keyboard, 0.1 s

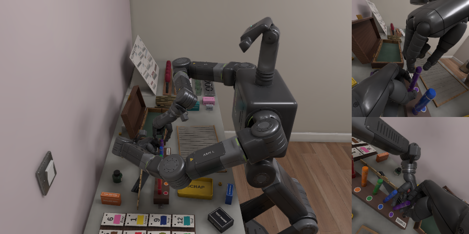R -48 830 1061, 0 100 0, -100 0 -8, 11, tips 15 28 125, 15 65 125, 6 44 74, -10 40 66, -21 39 60. L -51 909 1059, 74 67 -1, -1 0 -100, 12, tips 15 -28 124, 15 -66 126, 7 -43 72, -10 -40 64, -22 -39 56. Base. Camera 980, 1 56 83, 100 -2 0

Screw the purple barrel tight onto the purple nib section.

R> r9 s1 L> a1 r1 s1 x1 ring 0 0 2
